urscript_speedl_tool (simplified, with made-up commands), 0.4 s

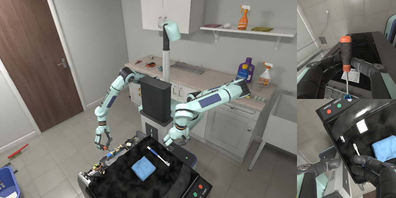R 115 778 681, -11 99 11, -95 -8 -29, 31, tips 0 -28 159, 15 26 160, -15 25 160. L -411 1006 904, 1 88 -48, 72 33 61, 20, tips 0 22 176, 15 -21 178, -15 -20 178. Camera 1869, -3 54 84, 100 6 0

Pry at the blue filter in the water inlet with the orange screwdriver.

right: speedl(in_tool([0.000, 0.000, 0.000, 0.00, 0.00, 0.00]), a=5)
right: rq_move(205)
right: set_thumb([0.000, 0.000, 0.000])
right: set_index([0.000, 0.000, 0.000])
right: set_middle([0.000, 0.000, 0.000])
left: speedl(in_tool([0.003, -0.001, -0.005, 0.00, 0.00, 0.00]), a=5)
left: rq_move(247)
left: set_thumb([0.000, 0.000, 0.000])
left: set_index([0.000, 0.000, 0.000])
left: set_middle([0.000, 0.000, 0.000])
